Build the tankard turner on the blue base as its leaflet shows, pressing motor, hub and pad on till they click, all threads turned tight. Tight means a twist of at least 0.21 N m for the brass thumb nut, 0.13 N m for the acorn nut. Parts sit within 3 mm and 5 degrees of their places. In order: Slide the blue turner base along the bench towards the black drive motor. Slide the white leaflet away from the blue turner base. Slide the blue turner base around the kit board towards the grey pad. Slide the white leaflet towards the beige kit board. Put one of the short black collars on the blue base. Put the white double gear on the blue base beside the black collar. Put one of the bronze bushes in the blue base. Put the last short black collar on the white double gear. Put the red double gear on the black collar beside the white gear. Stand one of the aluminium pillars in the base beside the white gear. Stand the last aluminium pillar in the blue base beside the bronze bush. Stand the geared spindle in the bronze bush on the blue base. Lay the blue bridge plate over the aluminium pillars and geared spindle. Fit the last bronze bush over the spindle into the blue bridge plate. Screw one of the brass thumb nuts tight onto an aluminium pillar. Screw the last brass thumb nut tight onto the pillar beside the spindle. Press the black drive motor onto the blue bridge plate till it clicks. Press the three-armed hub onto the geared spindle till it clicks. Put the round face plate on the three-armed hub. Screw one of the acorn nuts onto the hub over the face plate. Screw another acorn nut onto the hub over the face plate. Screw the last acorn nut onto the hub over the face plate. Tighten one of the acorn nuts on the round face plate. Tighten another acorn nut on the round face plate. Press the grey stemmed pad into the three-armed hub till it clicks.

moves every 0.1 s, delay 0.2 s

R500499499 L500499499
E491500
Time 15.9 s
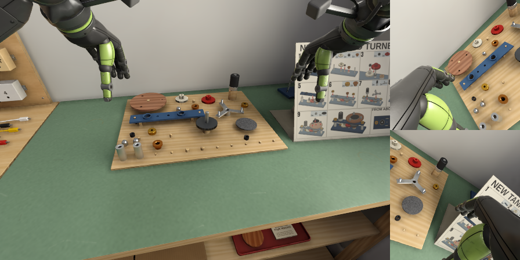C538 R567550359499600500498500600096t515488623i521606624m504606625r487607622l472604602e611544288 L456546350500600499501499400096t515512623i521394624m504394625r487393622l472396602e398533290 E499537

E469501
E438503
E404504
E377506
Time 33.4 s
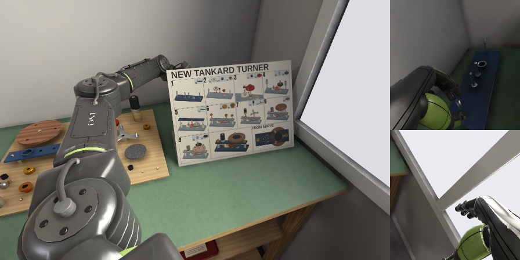C539 R608555247500600500566500575096t515488623i521606624m504606625r487607622l472604602e614546166 L501602438538593497454516412024t515473624i524434625m506434625r490460566l479461560e443557348 E552538

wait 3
L498498498
hold
L499497498
hold
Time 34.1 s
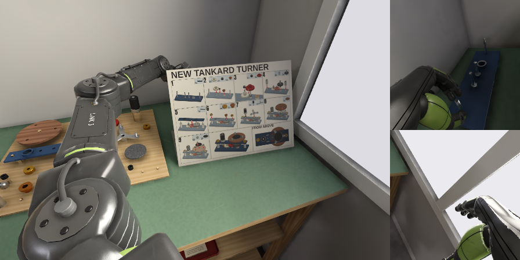C539 R608555247500600500566500575096t515488623i521606624m504606625r487607622l472604602e614546166 L500602438538593498455516412024t515473624i524434625m506434625r490460566l479461560e443557348 E552538

hold
L501499499t500496500i500503500m500505500
L502499500
Li500503500m500505500
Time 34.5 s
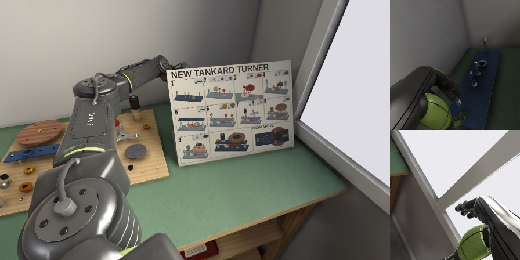C539 R608555247500600500566500575096t515488623i521606624m504606625r487607622l472604602e614546166 L500601438538593498455516412024t515472624i524434625m506434625r490460566l479461560e443557348 E552538

Lt500497500i500503500m500505500
Lt500497500i500503500m500505500
Li500503501m500505500
Lt500497501i500504501m500505500
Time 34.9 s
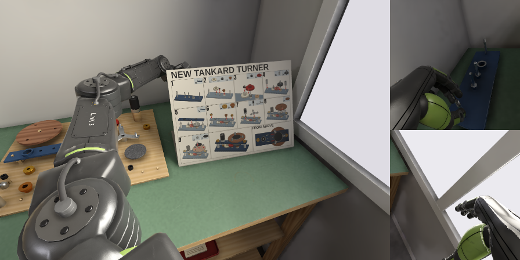C539 R608555247500600500566500575096t515488623i521606624m504606625r487607622l472604602e614546166 L501602438538593497454516412014t515468624i524438625m506440625r490460566l479461560e443557348 E552538

Lt499497500i500504500m500505500
Lt499496500i500507500m500505500
Lt500494500i500506500m500504500
Li500506500m500501500
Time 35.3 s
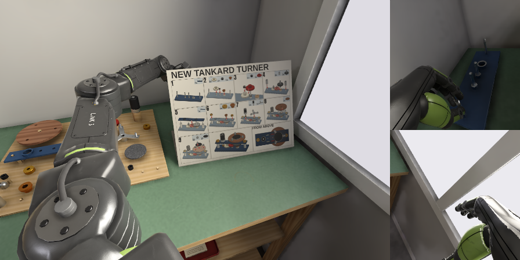C539 R608555247500600500566500575096t515488623i521606624m504606625r487607622l472604602e614546166 L501602438538593497455516412005t515465625i524443626m506446626r490460566l479461560e443557348 E552538

Lt500495500i500501499m500500499
Lt501493497i499506498m500505497r500500499
Lt501487494i498509496m499509495r500500497l500500497
Lt502485493i497510496m499511495l501500497
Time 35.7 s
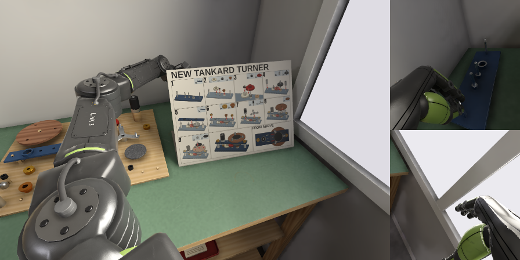C539 R608555247500600500566500575096t515488623i521606624m504606625r487607622l472604602e614546166 L501601438538593498455516412000t515461625i524446626m506446626r490460566l479461560e443557348 E552538

Lr500500497
L499498498r500500497l501499497
L492498496500500501500
L485498493t502484494r500500497
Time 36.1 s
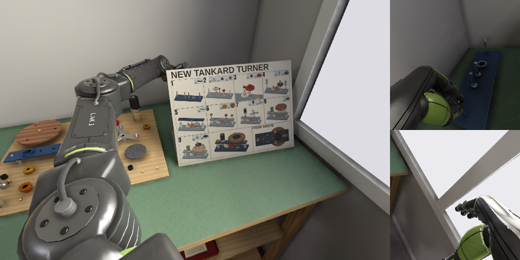C539 R608555247500600500566500575096t515488623i521606624m504606625r487607622l472604602e614546166 L501602438538593498454516412000t515460624i524448625m505448626r490460562l479461556e443557348 E552538

L478498491500500501500t502485494i497513495m500512493r500500497l500500498
L472498491t501485494i496518494l500500498
L468499491500499502500t500489495r500499497l500500498
L471498493500499501500i496514494l500499498
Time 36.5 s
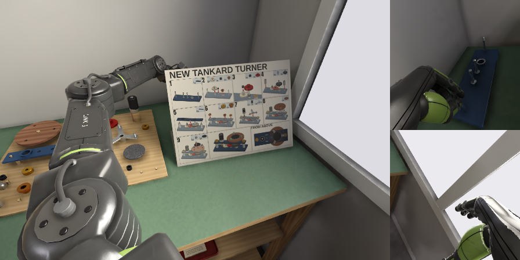C539 R607555247500600500566500575096t515488623i521606624m504606625r487607622l472604602e613546166 L494601435536593497453515413000t517450620i525446626m506455622r490460559l479460553e436557346 E552538

L480499493500500501500t500489495i495513494m499504498
L482499492500501502500r499499499
L482498491r499499499l500499499
L479498491500500501500
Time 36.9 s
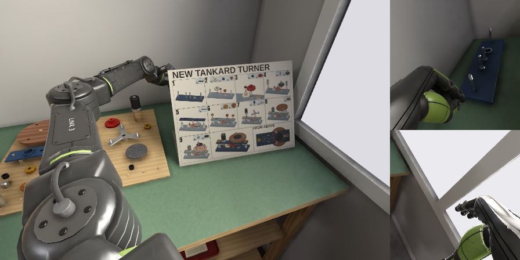C539 R608555247500600500566500575096t515488623i521606624m504606625r487607622l472604602e614546166 L484602432534594498454515413000t516449620i525447626m505457621r490459557l479459551e430557342 E552538

L478499491500500501500m501503499r500498499
L478499492t501496498i498510496m501500500r500499498l500499499
L480498492499500502500t499505501i499505498m501496502r500499498l500499498e489504492
L480498491t498508502i499504499m501495503r500499500l501500500e489505492
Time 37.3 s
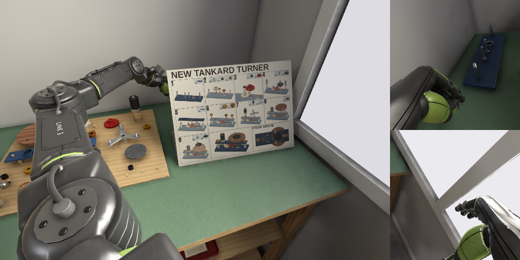C539 R608555247500600500566500575096t515488623i521606624m504606625r487607622l472604602e614546166 L475602429533594498453514413000t517450620i525446626m505457621r490457556l478458551e424558338 E552538

L480498491500501501500r500500502l501501502e489505492
L479498492500501501500t498507502r500501504l501502504e490504492
Re501501501 L481499493i499503499m500496502r500501504e491504493
L484499493500500501500r500501503l500501503
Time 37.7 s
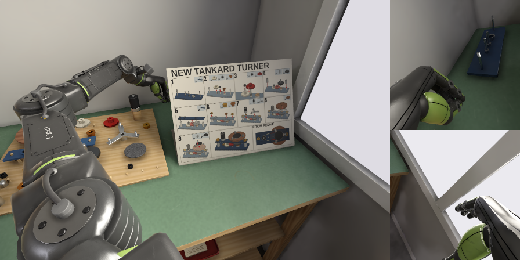C539 R608553247500600500566500575096t515488623i521606624m504606625r487607622l472604602e614546167 L466600426531595497452513413000t517453621i525447626m506456622r490458557l479458552e419558334 E552538

L491498495
L497499498500500501500
Lt498506501m500495503
Li500502500
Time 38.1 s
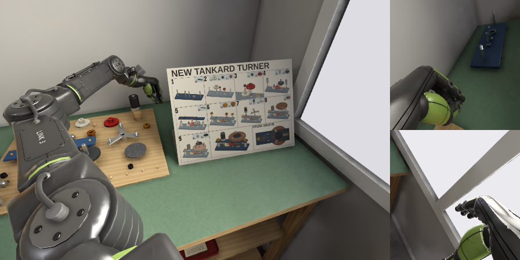C539 R608554247500600500566500575096t515488623i521606624m504606625r487607622l472604602e615546167 L461600424530595497452512413000t517453621i525447626m505456622r490459560l478459555e417560332 E552538

L500499499
hold
Lt499504501i499500500
Lt498513504i500487503m499501496r500500501
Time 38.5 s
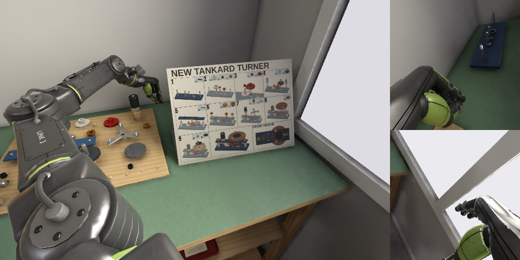C539 R608554247500600500566500575096t515488623i521606624m504606625r487607622l472604602e614546167 L461600424530596497452512413000t517455620i525447626m505455623r490459560l478459555e417559332 E552538

Lt498534506i499469503m498507479r500500502l501501501
Lt498545504i494454498m499505462r500502503l501501502
Lt499543499i494461496m500499459r500502504l501501504
Lt501527497i493474495l500501504
Lm501497491r500500502l500500502
